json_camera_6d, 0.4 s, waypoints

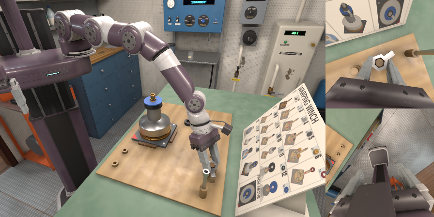R -430 15 483, 3 85 53, -87 29 -41, 94. L 167 188 623, 28 93 21, -78 35 -52, 39. Base. Camera 548, -3 -85 -53
{"right": {"position": [-0.430, 0.015, 0.483], "rotation": [0.501, 0.449, -0.740, -0.865, 0.289, -0.410], "gripper": 0.094}, "left": {"position": [0.167, 0.188, 0.623], "rotation": [0.559, 0.020, -0.829, -0.779, 0.355, -0.517], "gripper": 0.039}, "base": [0.000, 0.000, 0.000]}

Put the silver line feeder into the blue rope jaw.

{"right": {"position": [-0.430, 0.015, 0.482], "rotation": [0.501, 0.448, -0.741, -0.865, 0.290, -0.409], "gripper": 0.094}, "left": {"position": [0.162, 0.138, 0.596], "rotation": [0.558, 0.010, -0.830, -0.779, 0.352, -0.519], "gripper": 0.029}, "base": [0.000, 0.000, -0.001]}
